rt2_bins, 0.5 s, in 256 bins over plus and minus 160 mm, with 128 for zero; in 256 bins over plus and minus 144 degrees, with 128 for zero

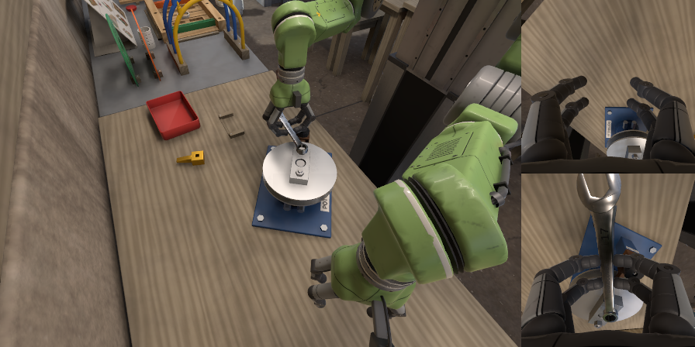R 322 -79 924, 2 12 -99, -97 22 0, 13, tips 18 -16 130, 18 13 130, -18 14 130, -18 -14 130. L 469 316 976, 0 0 -100, 78 -63 0, 62, tips 18 39 147, 18 -39 146, -18 -39 146, -18 39 146. Base. Camera 631 332 1416, -29 -52 -80, -88 48 0

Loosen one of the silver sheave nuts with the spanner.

0 128 127 134 124 129 128 254 128 128 128 128 128 128 128 128 128 128 128 128 128 128 128 128 128 128 130 128 128 128 128 128 128 128 128 128 128 128 128 128 128 128
